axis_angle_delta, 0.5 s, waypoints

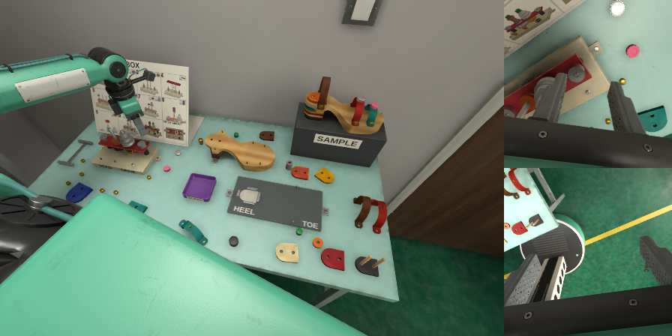R 495 -412 522, 0 0 -100, 0 -100 0, 110. L 457 618 150, 0 0 -100, -47 -88 0, 46. Base. Head 27 52. Camera 120 36 658, 55 28 -79, 46 -89 0

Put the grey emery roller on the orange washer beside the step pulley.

right position: 0.1 -0.1 0.0
left position: 6.8 -17.7 -2.1; rotation: -0.04 0.89 0.46 0.1
base: 0.0 0.0 0.0
head: -0.1 0.0
